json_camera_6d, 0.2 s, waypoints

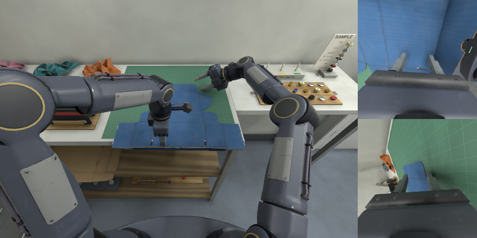R 105 -173 837, -77 17 62, 54 68 49, 50. L -58 64 651, 0 65 76, 0 76 -65, 60. Base. Head 0 49. Camera 1377, 0 -66 -76
{"right": {"position": [0.105, -0.173, 0.837], "rotation": [0.338, -0.714, 0.613, 0.543, 0.680, 0.492], "gripper": 0.050}, "left": {"position": [-0.058, 0.064, 0.651], "rotation": [1.000, -0.002, 0.002, 0.003, 0.757, -0.654], "gripper": 0.060}, "base": [0.000, 0.000, 0.000], "head": [-0.002, 0.854]}

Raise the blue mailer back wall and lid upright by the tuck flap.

{"right": {"position": [0.106, -0.173, 0.837], "rotation": [0.347, -0.711, 0.612, 0.541, 0.685, 0.489], "gripper": 0.050}, "left": {"position": [-0.059, 0.069, 0.657], "rotation": [1.000, 0.004, -0.003, -0.006, 0.756, -0.654], "gripper": 0.060}, "base": [0.000, 0.000, 0.000], "head": [-0.002, 0.854]}
